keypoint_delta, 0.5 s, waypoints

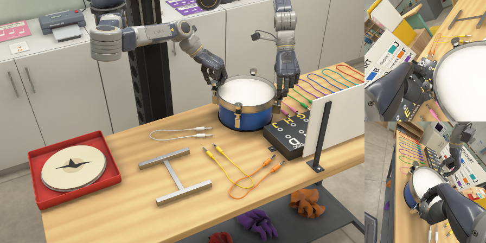R 74 734 1213, 0 100 0, 98 0 -19, 20, tips 15 31 124, 24 65 125, 6 65 125, -10 41 56, -22 41 51. L 303 732 1127, 0 100 0, 5 0 100, 30, tips 15 -24 124, 24 -70 126, 6 -69 125, -10 -40 66, -21 -40 59. Base. Camera 866, -4 60 80, 100 6 0

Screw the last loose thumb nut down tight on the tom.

R503500500530499515469499484t502520494i498491497m500491496r500501499l500500500 L500500500472500499528500503t500500500i500500500m500500500r500500500l500500500 B500500500
